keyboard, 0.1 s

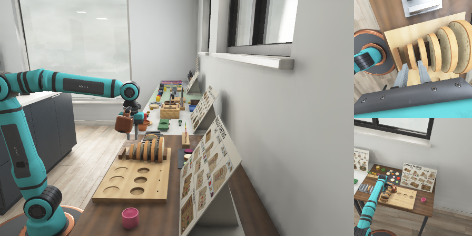R -210 402 1069, 0 100 0, 100 0 0, 26. Base. Camera 520, 0 27 96, 100 -1 0

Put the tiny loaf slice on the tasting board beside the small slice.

> d3 r2 w10 q4
